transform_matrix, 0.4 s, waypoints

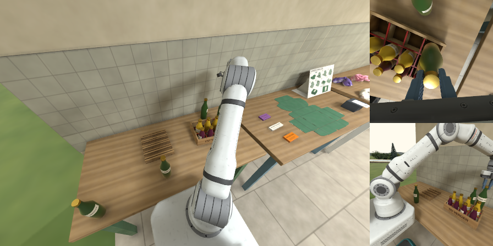R 568 -425 274, -1 0 -100, 36 -93 0, 24. Base. Camera -1 118 770, 65 -27 -71, -39 -92 0
matrix: 0.933 0.361 -0.005 0.568 0.361 -0.933 -0.002 -0.425 -0.005 0.000 -1.000 0.274; gripper: 0.024
base: 0.000 0.000 0.000

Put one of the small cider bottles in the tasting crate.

matrix: 0.927 0.375 0.002 0.566 0.375 -0.927 -0.001 -0.425 0.001 0.001 -1.000 0.248; gripper: 0.000
base: 0.000 0.000 -0.001
